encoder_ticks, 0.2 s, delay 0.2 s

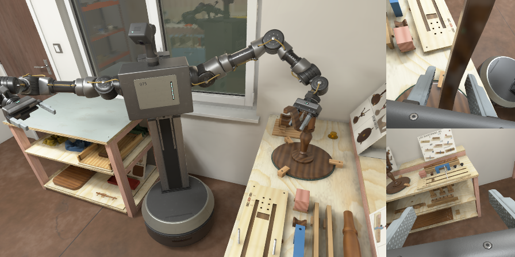R joints 49 100 -27 107 -36 50 -91, 446 -441 484, 50 80 -34, 84 -55 -3, 110. L joints -14 118 -38 81 16 64 -105, 417 625 265, 35 -61 -71, -87 -50 0, 46. Torso joints 709. Base. Camera 1354 78 907, -85 6 -53, 12 99 -9
2611,3184,1744,3270,1642,2616,1010,110,1890,3386,1611,2970,2227,2772,852,46,709,0,0,2048

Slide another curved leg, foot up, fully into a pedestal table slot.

2614,3186,1740,3271,1645,2617,1011,110,1952,3392,1557,2962,2225,2790,867,46,709,0,0,2048
